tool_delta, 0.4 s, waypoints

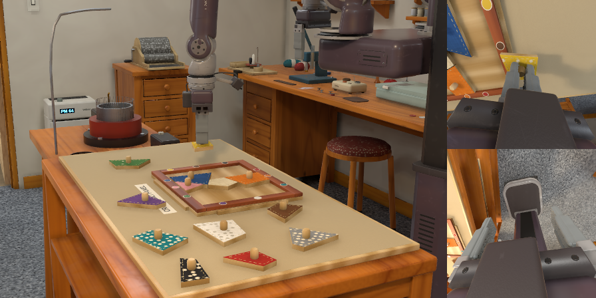R 253 178 1737, 0 100 0, 77 0 63, 94. L -52 352 1440, 0 100 0, -6 0 100, 13. Base. Camera 1281, 0 26 97, 100 0 0

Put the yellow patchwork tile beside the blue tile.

R500500500500500500500 L518469500500500436487 B500500500
